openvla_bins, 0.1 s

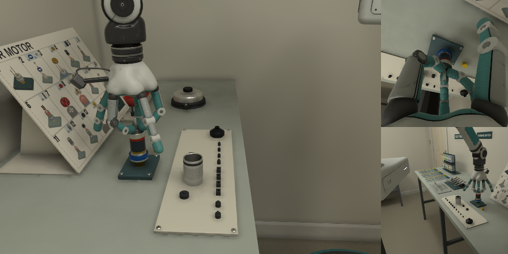R -115 9 685, 3 92 39, 62 -32 71, 8, tips 0 -11 131, 90 -29 145, 7 10 131, -8 10 131, -97 -31 142. Camera 1212, -3 -92 -39

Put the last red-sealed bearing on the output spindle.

127 126 127 128 128 128 0 128 128 128 128 128 128 128 128 128 128 128 128 128 128 128
